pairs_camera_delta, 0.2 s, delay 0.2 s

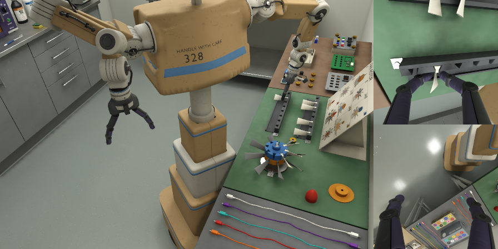R -182 27 1003, 8 77 63, 90 -32 28, 126, tips 0 -74 146, 0 74 147. L 530 -152 1694, -17 84 51, -38 42 -82, 14, tips 0 15 146, 0 -15 146. Base. Camera 1809, -8 -77 -63

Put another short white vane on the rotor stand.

R: position x=+0 y=+0 z=+0 | L: position x=+0 y=+3 z=+2 rotation rx=+0.0 ry=+0.1 rz=-0.1 thumb thumb_x=+0 thumb_y=+0 thumb_z=+0 index index_x=+0 index_y=-1 index_z=+0 | base forward=+0 left=+0 turn_left=+0.0
